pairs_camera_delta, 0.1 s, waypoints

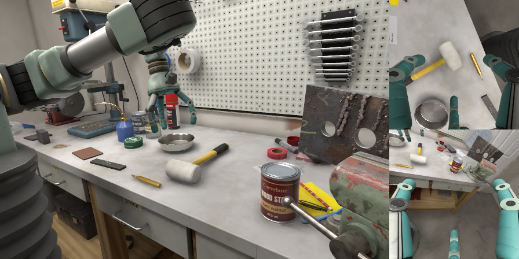R -235 42 223, 77 24 59, 51 33 -79, 142, tips 0 -82 147, 71 41 147, -71 41 147. L -69 -15 701, 20 98 6, -56 17 -81, 115, tips 0 66 147, 56 -33 146, -57 -33 147. Camera 349, -6 -96 -28

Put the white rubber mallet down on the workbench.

R: position x=+0 y=+0 z=+0 | L: position x=-2 y=-5 z=-1 rotation rx=-0.1 ry=+0.0 rz=+0.3 grip=+1 thumb thumb_x=+0 thumb_y=+0 thumb_z=+0 index index_x=+0 index_y=-1 index_z=+0 middle middle_x=+0 middle_y=+0 middle_z=+0
